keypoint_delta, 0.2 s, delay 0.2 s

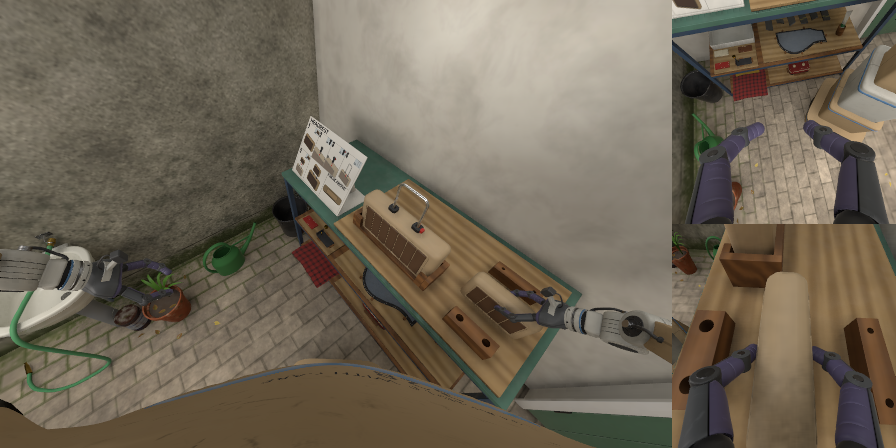R 530 701 238, -40 74 53, 80 0 61, 55, tips 0 -35 146, 0 36 147. L -441 551 239, 50 82 27, 47 0 -88, 45, tips 0 31 146, 0 -31 146. Base. Head 2 52. Camera 1587, 0 79 61, 100 0 0

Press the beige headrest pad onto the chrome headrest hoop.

R500494500516501513484501489t500534488i500453480 L500500500503500496499500504t500500500i500499500 B500500500 E499499
